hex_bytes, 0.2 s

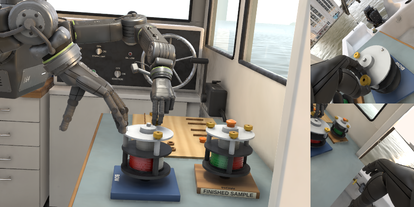R -97 198 643, 0 100 1, 97 0 23, 81, tips 13 -10 103, 18 89 104, 3 90 105, -11 90 102, -24 88 86. L 22 288 1037, 0 100 0, -11 0 99, 22, tips 12 -23 105, 20 -59 105, 4 -57 105, -9 -36 48, -19 -35 44. Base. Camera 467, 2 23 97, 100 -7 0

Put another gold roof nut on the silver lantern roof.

8008008008008008000008008008008008008008008008008008008008008008007FE7EF81F7F57E76D6B858058167FF80081780080080080080180180D800800800800800800
